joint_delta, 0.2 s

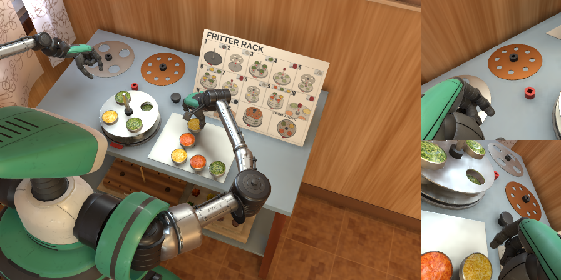R joints 80 37 -77 82 91 -56 -26, 577 -65 57, 0 0 -100, 42 91 0, 42, tips 15 7 124, 15 86 126, 6 43 74, -10 40 66, -22 39 60. L joints -54 118 40 81 142 -34 -15, 590 340 96, -7 -40 -91, -99 17 1, 20, tips 15 -22 124, 15 -71 125, 6 -44 74, -10 -40 66, -21 -39 60. Torso joints 233. Base. Camera -187 -507 1213, 51 25 -83, 43 -90 -1

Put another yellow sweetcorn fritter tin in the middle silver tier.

R494498493495499512495496t501503500i501497500m500500499r500500500l500500500 L501500500500499499501499t500500501i500500500m500500500r500500500l500500500
